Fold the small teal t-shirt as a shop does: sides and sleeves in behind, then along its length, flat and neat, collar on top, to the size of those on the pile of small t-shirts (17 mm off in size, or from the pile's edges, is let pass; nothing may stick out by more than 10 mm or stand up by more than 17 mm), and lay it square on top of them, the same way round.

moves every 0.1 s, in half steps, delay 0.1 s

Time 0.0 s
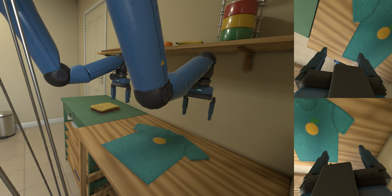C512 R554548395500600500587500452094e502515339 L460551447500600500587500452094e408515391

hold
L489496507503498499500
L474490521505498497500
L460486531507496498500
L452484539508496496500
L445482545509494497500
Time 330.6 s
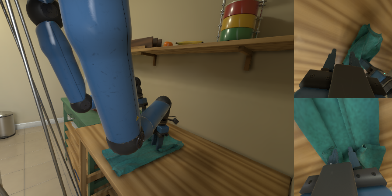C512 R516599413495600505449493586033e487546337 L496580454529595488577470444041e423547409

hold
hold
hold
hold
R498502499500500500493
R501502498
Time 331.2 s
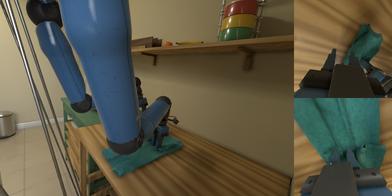C512 R516599413495600505449494586019e487546337 L496580454529595488577470444041e423547409

R502502494502500501492
R502502492
R504500493500500500495
R504502493500500500495
R504502493
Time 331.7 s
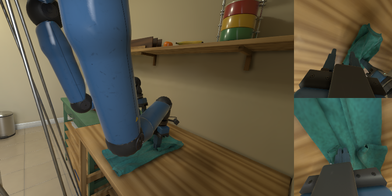C512 R517599411496600505449493586000e486547335 L496580454529595488577470444041e423547409

R505502491
R505502491
hold
R501500498
R500496500
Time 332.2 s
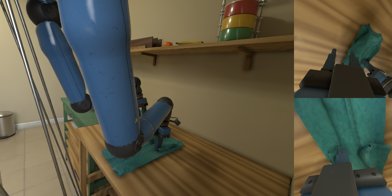C512 R518599410495600506449493586000e486547334 L496580454529595488577470444041e423547409

R502490501
R504484501502502501500
R506480502504504499500
R508478502506504500500
R511476504506504500500
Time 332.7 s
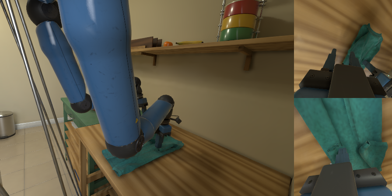C512 R519595410496600508450491586000e487547334 L496580454529595488577470444041e423547409

R515474505508508502500
R519470506511512504500
R525466506515516505500
R528468505515518505500
R518480502510512503500
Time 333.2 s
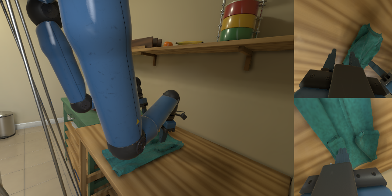C512 R524587412494598519461480590000e489547333 L496580454529595488577470444041e423547409

hold
R500498500
R499498502500500500500
R497500501500500500512
R487506500494496498500
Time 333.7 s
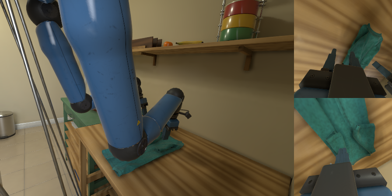C512 R526585412494597522464477590000e489547333 L496580454529595488577470444041e423547409

R477510501489492496522
R473510504487490496500
R474512502487490496529
R478514503487490496500
R482514503489492494504
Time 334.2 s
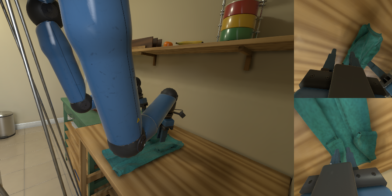C512 R520589412496599511456488589029e487546336 L496580454529595488577470444041e423547409

R485516499491494495500
R488518498490494497500
R494518500490494497500
R496520501493496496500
R498522499493496496500
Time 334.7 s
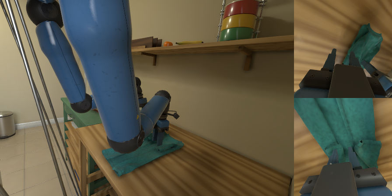C512 R516594413500600502451498587032e486546338 L496580454529595488577470444041e423547409

R498524499493496496500
R499524502495498496500
R500524500495498496500
R498516499
hold
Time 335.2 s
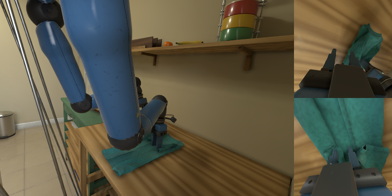C512 R516600413504600496448505585033e486545340 L496580454529595488577470444041e423547409

R500504500500500500497
R500504500499500502492 L502500501
hold
R500504500502500501500
hold
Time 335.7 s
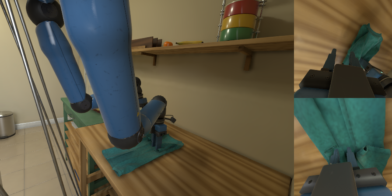C512 R516600413504600495448506585025e486545341 L496580454529595488577470444041e424547409

R498504499502500501492
R501504496
R502504494499500502493
R502504492
R504504493502502501495
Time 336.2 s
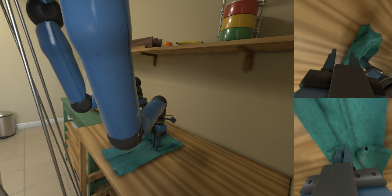C512 R517600412504600495448506585011e486545340 L496580454529595488577470444041e424547409

R505504491502502501495
R505504491500500500500
R506504489
R506504489
hold
